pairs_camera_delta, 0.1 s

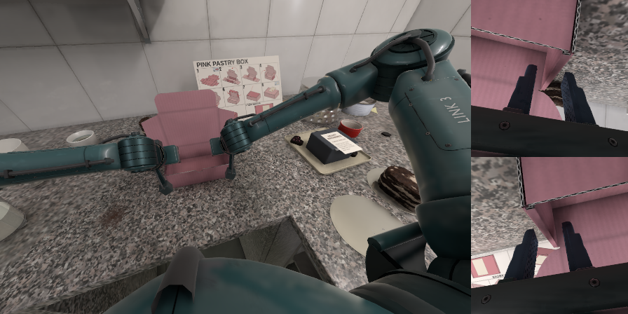R -35 -29 555, -18 7 98, -96 18 -19, 31. L -226 9 512, -18 7 98, -97 18 -19, 31. Base. Head -15 42. Camera 413, 0 -74 -67

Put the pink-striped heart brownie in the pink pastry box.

R: position x=+8 y=-9 z=-43 rotation rx=-0.5 ry=+0.3 rz=-0.4 | L: position x=+6 y=-9 z=-44 rotation rx=-0.5 ry=+0.0 rz=+0.0 | base forward=+0 left=+0 turn_left=+0.0 | head pan=-0.1 tilt=+0.0
